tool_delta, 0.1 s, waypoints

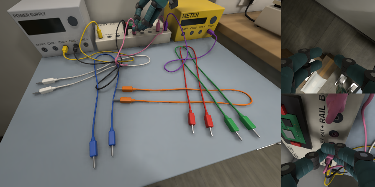R -13 166 435, -59 81 3, 32 27 -91, 0, tips 0 -10 143, 12 -3 140, -12 15 148. L -496 -4 149, -34 94 5, 66 20 72, 18, tips 0 18 146, 12 -18 147, -12 -17 147. Base. Head -15 52. Camera 235, 0 79 61, 100 0 0

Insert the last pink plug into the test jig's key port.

R501501500499500501506t500496499i500505501m500503499 L500500501500501501499t500500500i500499500m500499500 B500500500 E501500
